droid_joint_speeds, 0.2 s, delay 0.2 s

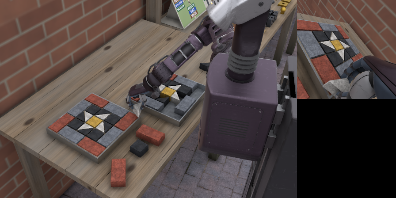R joints 48 80 -87 122 20 -44 74, 395 -297 88, 0 0 -100, 100 1 0, 24, tips 12 20 104, 20 57 105, 5 56 105, -8 36 47, -18 35 43. Torso joints 763. Base. Camera 94 675 1002, 19 -73 -65, -97 -25 0

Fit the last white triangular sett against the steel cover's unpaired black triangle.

[-0.15, 0.14, 0.04, 0.05, -0.17, -0.31, 0.72, 0.89, 0.000, 0.000, 0.000, 0.000, 0.000, 0.000, 0.000, 0.000, 0.000, 0.000, 0.000, 0.000, 0.000, 0.000, 0.000, 0.000, 0.000, 0.000, 0.00]
